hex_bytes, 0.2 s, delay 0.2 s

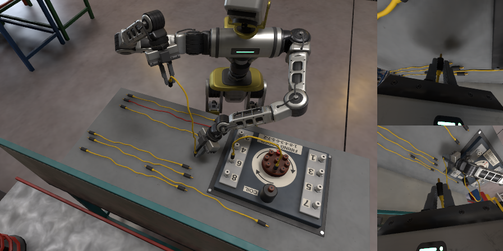R -104 621 669, 17 90 -40, 92 0 39, 15. L -13 984 565, -54 82 -18, 37 4 -93, 15. Base. Camera 1033, -4 80 59, 100 5 0

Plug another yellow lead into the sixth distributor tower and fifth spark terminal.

75F9C693F7EA8667F3FFF7898A055F80C7E67F7FFD800800800
